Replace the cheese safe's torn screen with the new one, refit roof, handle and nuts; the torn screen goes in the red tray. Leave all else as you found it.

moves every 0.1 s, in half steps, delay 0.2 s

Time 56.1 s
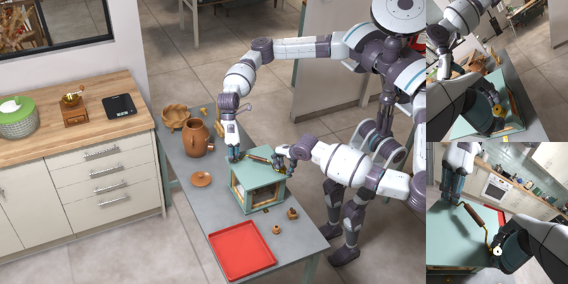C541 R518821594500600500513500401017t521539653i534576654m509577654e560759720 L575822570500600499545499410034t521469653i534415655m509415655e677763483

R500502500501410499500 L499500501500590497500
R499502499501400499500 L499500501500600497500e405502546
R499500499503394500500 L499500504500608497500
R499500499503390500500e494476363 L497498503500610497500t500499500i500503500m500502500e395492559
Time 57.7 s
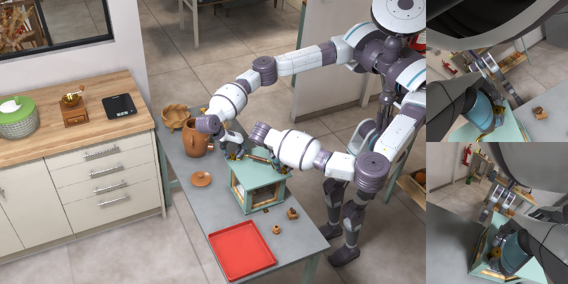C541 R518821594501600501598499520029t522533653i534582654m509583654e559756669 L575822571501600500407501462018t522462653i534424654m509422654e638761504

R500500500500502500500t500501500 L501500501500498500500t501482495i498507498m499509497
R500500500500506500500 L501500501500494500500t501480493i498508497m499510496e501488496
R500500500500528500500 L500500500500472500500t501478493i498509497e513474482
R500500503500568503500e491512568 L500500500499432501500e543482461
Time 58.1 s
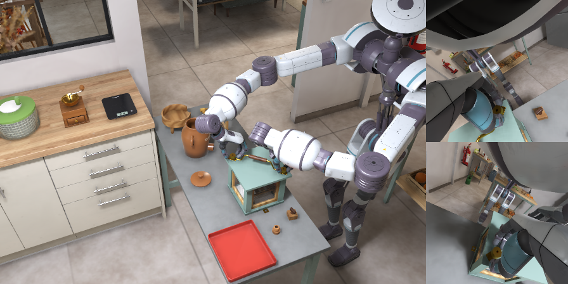C541 R518821594501600501598499519034t521530653i533585654m509585654e559756669 L575822571501600500408501461018t522462653i534424654m509423654e638761504

R501502504500598503500 L501500501499402501500m500510496
R501502501499610501500e495524626 L500498500501390501500
R503506497497612500500 L501500499503390503500
R501500499497610500500e508512636 L501498499503392503500
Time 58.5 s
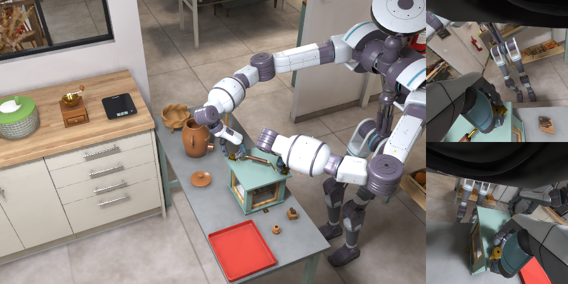C541 R518821594500600502594501465033t521531653i533585654m509583654e557758682 L575822571501600498442499419018t521462653i534424654m508424654e646758497

R500496500494602500500 L501498499503398503500
R497496494493592501500e511480602 L499498499501410504500
R499504496496584501500 L497500497501418504500
R501502499497576500500 L500498497503424503500
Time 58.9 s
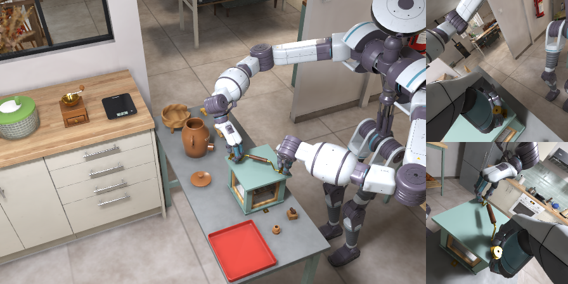C541 R518821595501600502542501409034t521531653i534585654m509586654e559761709 L576822571501600499517498401017t521462653i534425654m509423654e667758485

R503502500497568500500e508474551 L500498497501432501500
R501500501497564503500 L499500499500438503500e534510492
R500498500497562503500e507488530 L499500499499440501500e531540500
R503502497499562501500e510528518 L500500497499438501500e525564509
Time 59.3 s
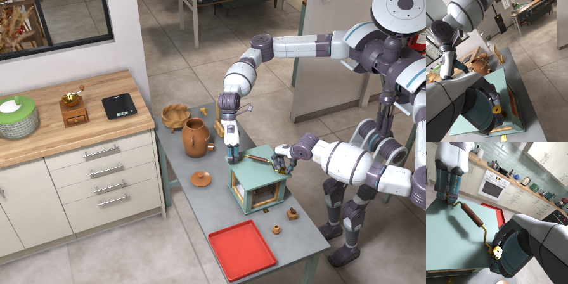C541 R518821594501600501482501402034t521531653i533585654m509586654e560752724 L576822571501600500570499428017t521461653i534424654m509423654e680757480

R501502499500564500500e513558507 L500500497499434501500e518578516
R499502499499568501500e514574497 L500500497499432501500
R499498499500574503500t500503500i500497500m500496500e517590480 L499500499499426501500e486550520
R500498497501584504500t500507500i500493500m500493500e519604456 L499500499499418501500
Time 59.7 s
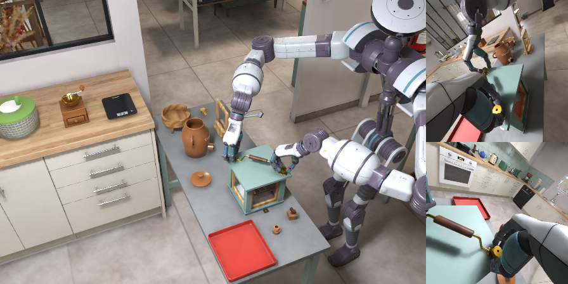C541 R518822594502600500443501418034t521531653i533585654m509586654e562758727 L576822571501600500593499464017t521461652i534423654m509422654e684768482

R500500497501580504500t500510500i500490500m500490500 L500500497499420501500t501487496i499507498m500507497
R500502497501552501500t500504500i500495500m500495500 L500500497497450500500t500497499i500502499m500502499
R499500499503520503500t500499500i500501500m500501500 L500500497497480500500t499500500i500499500m500499500
R500500500503502503500t501506498i499497499m500498498 L500502497497498500500t499500500
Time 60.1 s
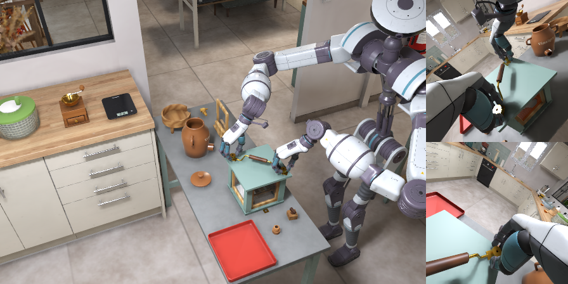C541 R518821594502600499407501463021t521537654i534578655m509578655e565777718 L576822571500600500598500521019t522462653i534423654m509423654e677780488

R503500500501484501500t502516496i499493498m500493497 L501502499499518499500t499500500i499499500m500499500
R501500499500450500500t503523493i499488497m499489496e501480533 L500502500499552499500i499499500m500498500
R501500499501420499500t502521493i499488496e496454547 L499502499499580499500t500503500i500497500m500496500
R501500499499416499500t502522493i498487496m499490496e488428540 L501500499501584499500t500506500i500494500m500494500
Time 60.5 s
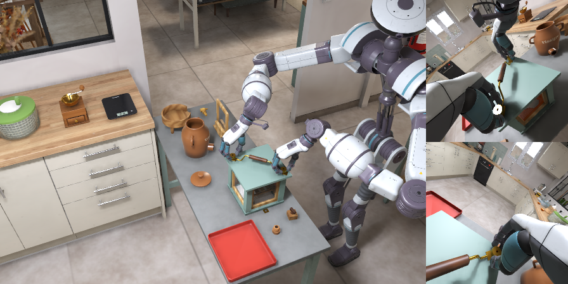C541 R518822594500600500410500456019t521538653i534579655m509577654e565777719 L576822571500600499599500514022t521464653i534421655m509421654e677779488

R500502500497424497500e484416527 L501500499504578499500t500506500i500494500
R500502500497430497500e483418511 L499498499504574499500t500503500i500497500e509460486
R500500500499434499500e487446496 L499500499503570500500e494462489
R500500500500436497500 L497498500504566501500
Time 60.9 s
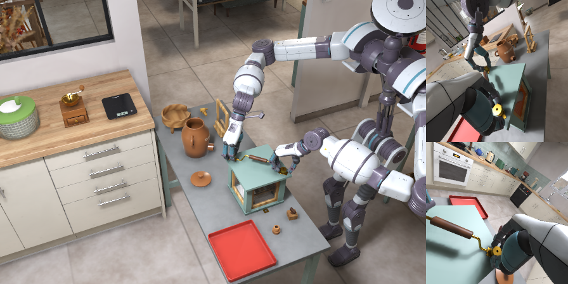C541 R518821594500600501451501413017t521539653i534577654m508576653e563763726 L576822571501600498590498456033t521469653i534415655m509415654e684771483

R500500500500434497500 L497498500504566499500
R500500500499432499500 L497498500503568497500
R500500500499428499500 L496498501501572499500
R500500500501424499500e488514433 L497498503503578500500e442492518
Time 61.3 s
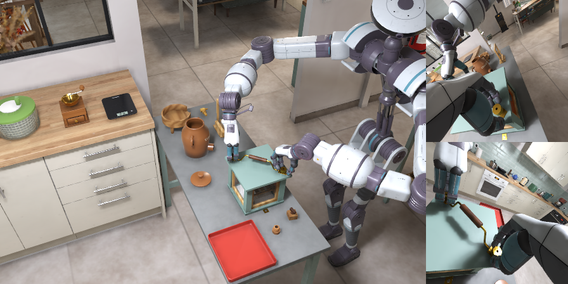C541 R518821594500600500505500400017t521539653i534577654m508576653e561759722 L576822570501600499552499414034t521469653i534415655m509415654e679766483

R500500500501416499500 L499498501501584499500
R500500500501406499500 L497498500501594499500
R500500500503398500500e488490377 L496500504501604499500e401502548
R500500500503392500500 L496498504500608497500
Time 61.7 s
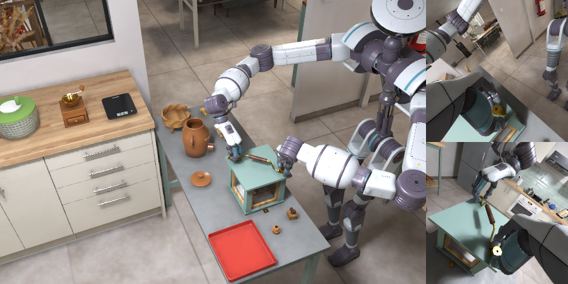C541 R518821594501600499564499423017t521539653i534577654m508576653e558762704 L576822570500600499491499400034t521469653i534415655m509415654e665766488

R500500500503390500500e499474363 L496496504500610497500t500497500i500503500m500502500
R501500501504390501500 L500500506500612497500t500494500i500506500m500506500
R501500501506404503500t501513496i499493498m501494498 L500496506499596499500t500491500i500509500m500509500e423478551
R500498503506444503500t500502500i500499500m500499500 L500498506499556499500t500496500i500505500m500505500e452472528
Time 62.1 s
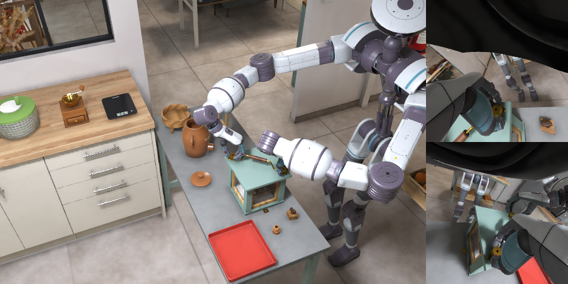C541 R518821594501600498600499494017t521539653i534577654m508576653e558758677 L575822570500600500421500439029t521467653i534418655m509417654e645766500

R500498503504480501500t500499500i500501500m500501500 L499496504499520499500t500501500i500505500m501500500e476472510
R500500503504500501500 L499498504499502499500t500495498i499502499m500503498e492478500
R499500504503524503500i500501500m500501500 L499498501500478500500t501485496i499506498m500506497e509484489
R499502504501564501500t500500499i500502500m500501500e493510561 L500500500500436500500t501484496m499507498
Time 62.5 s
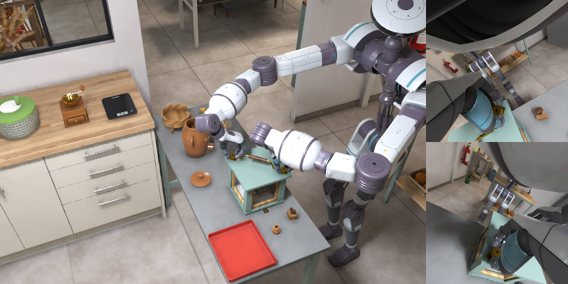C541 R518821594501600500598499519021t521536653i534578655m508577654e558756670 L575822571501600499408501461022t522465653i534423655m509421655e639762504

R500502503501596501500t500497500i500505500m500504500 L500498500501404501500t502484496i499507498m499506498
R500500503500606500500t500494500i499507500m500507500e495524623 L501498499501394501500t502483495i498508497m499508497
R500498503499608501500i500505500m501508500 L501498499501394501500t503481494i498510497m500509497
R501498504497608500500i500502500m501504500e508514636 L501498499503394503500m500510496
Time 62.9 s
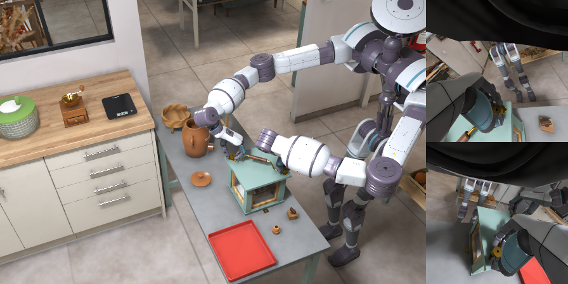C541 R518822594500600502595500468026t521535653i534582655m508580654e557758681 L575822570501600498440500420018t521461653i534423654m508422654e646761497

R501498501496604501500 L501498499503396503500t503481494
R500500497496594501500e514484608 L501498499503406503500
R501504499496584501500 L501498499501416504500
R500502500496578501500e511474574 L501498499501422504500
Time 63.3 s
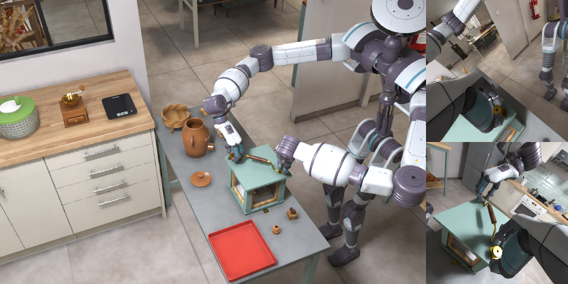C541 R518821594501600502545502411034t521531653i534585655m509586654e558761708 L575822571502600498513498401017t521461653i534423654m509423654e666761486

R503502500496570501500 L500498500501430504500
R503498500496564501500 L500498500501438504500e538510490
R501498499499562501500 L500498497500440503500e535538499
R501500499499562501500e508516520 L501498499501438501500e528562509
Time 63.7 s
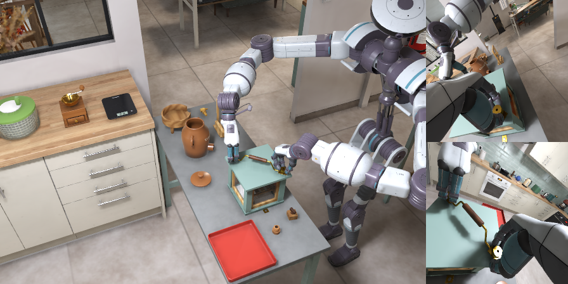C541 R518822594501600501490501400034t521531653i534585655m509586654e560755722 L576822571501600499564498423017t522461653i534423654m509423654e678759481

R501500499499564501500e513556513 L501500499499434501500e520576517
R501504501499568501500e514576500 L500500500499432501500e507572521
R497494497500572503500t501503500i500497500m500498500e517586483 L499498499499428501500
R499498496501582504500t501506500i500493500m500494500e519606459 L500500497499418501500
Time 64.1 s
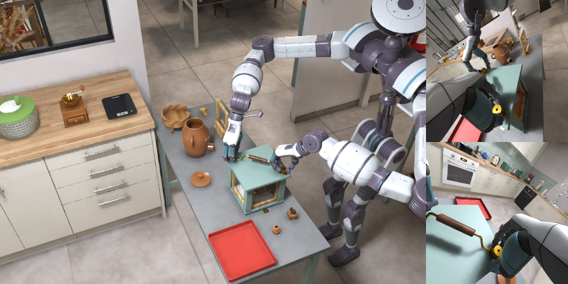C541 R518822594502600500440501420034t521531653i534585655m509586654e563762727 L576822571501600500594499467017t522461652i534423655m509423654e684775484

R500500497501586504500t500509500m500491500e514588446 L500500500499416501500t501486495i498508497m500507497
R500500497500558503500t500509501i500495500m500494501 L499500499497444500500t500495499i499503499m500502499
R497496497501526504500t500502500i499500499m500501500 L500498497497476500500t499500500i500499500m500499500
R500500500503506503500t501502499i499498499m500499499 L501500499497496500500t500499500
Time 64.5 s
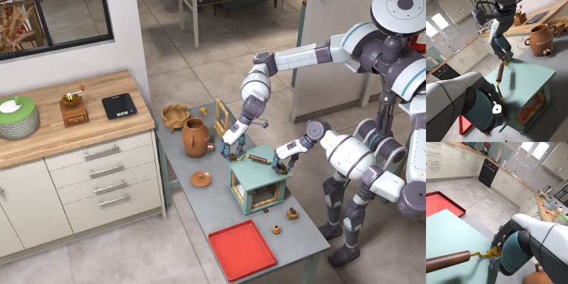C541 R518822594502600499408501460021t521537653i534580655m509579654e566777720 L576822571500600501598500518018t522461652i534423654m509423654e679782488

R501500499501488501500t502512496i499494499m500495498 L501500499497512500500t500499499i500499500m500498500
R500500500500456500500t502519494i499490498m500490497e498478533 L500502500499544499500t500500499i500499500
R500500500500424500500t501515496i499492498m500493498e496454549 L499502499500576497500t500503500i500497500m500497500
R500500500499416499500t501515496i499492498e490430544 L500498497501584499500t499506500i500493499m500495500
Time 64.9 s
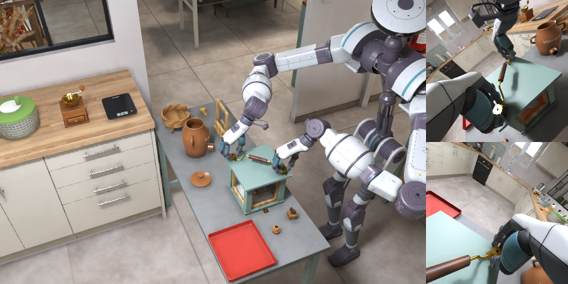C541 R518822594501600500413501452018t522539653i534577655m509577654e565776720 L576822571500600498600500509022t522463652i534420655m509421654e679781488

R500500500499424499500t501517495i499491497m499493497e484416530 L500498497503578500500t499506501i499494500m500495501
R501500501500430497500t502520494i498490497m499491497e483416514 L499500499503572500500i499497500
R500500500499432496500t502521493m500491496e486438500 L500500500504570499500t500501500e496456487
R499498501497434497500 L497496500504568499500m500499500e483436486
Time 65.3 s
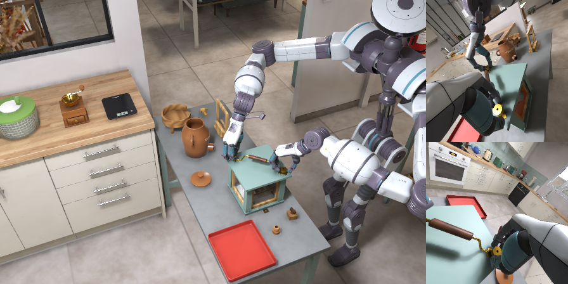C541 R518821594500600501448501414017t521539653i534577654m508577654e563764726 L576822571501600498591498458033t521469653i534414654m509416654e684774484

R499498501499434499500t502520493 L497496500503566500500e473450493
R499500501500434497500 L497498500503566500500
R499500499500430497500 L499500501503570497500
R499498499500424497500 L497498500501576499500
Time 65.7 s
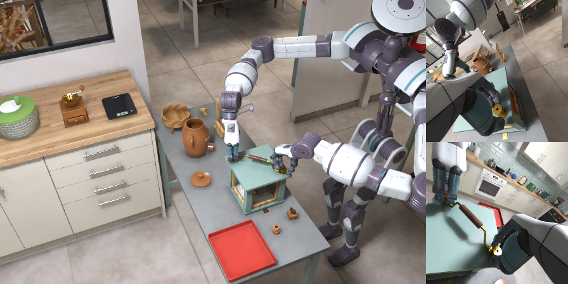C541 R518821594500600500496500400017t521540652i534578655m509578654e561757724 L576822570500600498559499419034t521469653i533414654m509415655e681764482

R499498499500418500500e488508422 L497498500501582499500e432506528
R500498500500408500500 L497498503501594499500
R499498499503400500500 L497498503501602499500
R499500499503394500500e489482364 L499500504500608497500e396498555
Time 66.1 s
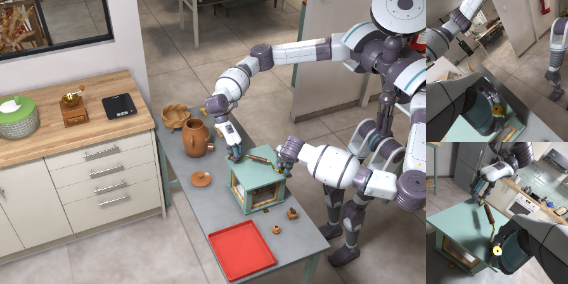C541 R518821594500600499561499421017t521540652i534578655m509578654e558762706 L575822570499600499494499400034t521469653i533414654m509415655e666766488

R499498499503390500500 L497500503499610496500t500499501i500502500m500502500
R500496500504388501500 L497496506500612497500t500496501i500505500m500506500e401484562
R501498499506398503500 L501500507500602497500t500492500i500508500m500509500
R500496500506436503500e505472431 L501496504497564497500t500495500i500505500m500505500e448478532
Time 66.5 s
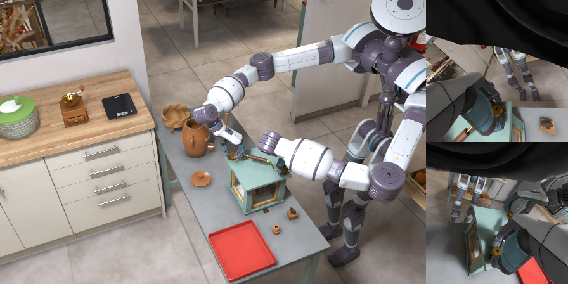C541 R517821594501600498598499480017t521540652i534578655m509578654e557759685 L575822570500600500430500428032t521469653i533416654m509416655e650766496

R501496501506474503500 L500496503497528497500t500495500i500505500m500500499e474474514
R501496501e500478489 L500498503t500499499i500501500m500502499
R500496503e499482496 Lt501490497i500504499m500507498
Re499490499 Lt501484495i499507498m500510497
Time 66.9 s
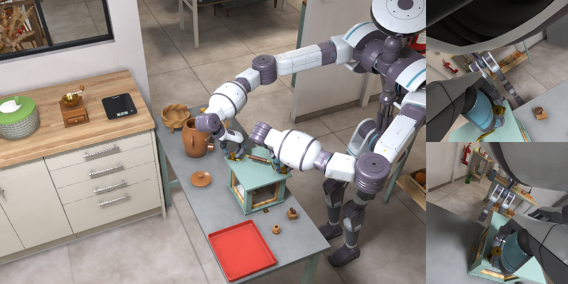C541 R518821594501600500598500520017t521540652i534577655m509578654e558755670 L575821571501600500408501462022t521464654i534422655m509421654e639762504

Lt501486496i499505498m500507497
R499500501500500500500 Lt501484496i499505498m499508497
Li499505498
hold
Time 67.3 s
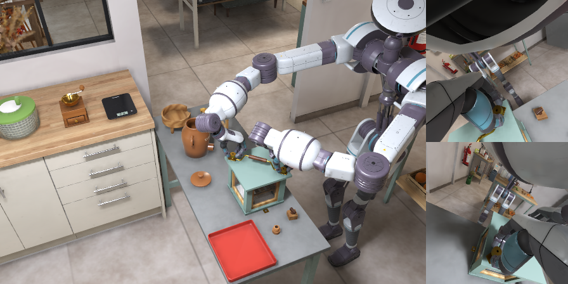C541 R518820594500600501598500520017t521540652i534577655m509578654e558752670 L575822571502600500408501462019t522463653i533424654m509423654e638761504

hold
R501492501 L500498500500496500500e501492493
R501486501 L500498500499486501500e506478486
R499484501 L501498501499448501500e531478469
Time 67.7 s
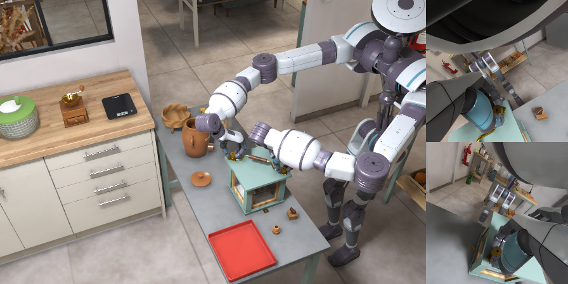C541 R518820594500600500598500520017t521540652i534577655m509578654e558752669 L575822571502600500408501462018t522462653i533424654m509423654e638761504

R500484500500506500500 L500498500501410501500t501484495i499506498
R504494499500540500500 L503498497503396503500i499507498
R504500499500574500500e491514571 L503498497501394501500t500481494i498509498m500509497
R499500504500592500500 L501498499501392501500t501479493i498510497m500511495
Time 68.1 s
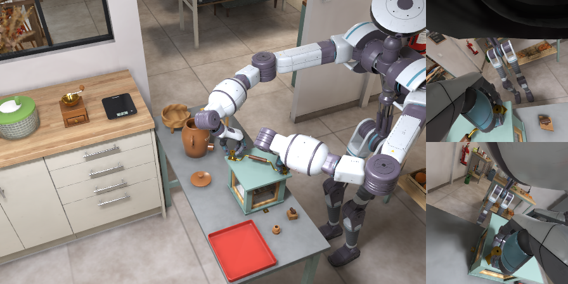C541 R518817594500600501600500507017t521540652i534577655m509578654e557752673 L575822570501600499443499418018t522461653i534423654m508423654e650760495

R499498504499598499500e495512612 L500496500500392503500m500512495
R501500501497590500500 L501496499501402504500
R501496501497578500500 L501496499501416504500
R501500501497572500500e508504591 L501496499503422503500
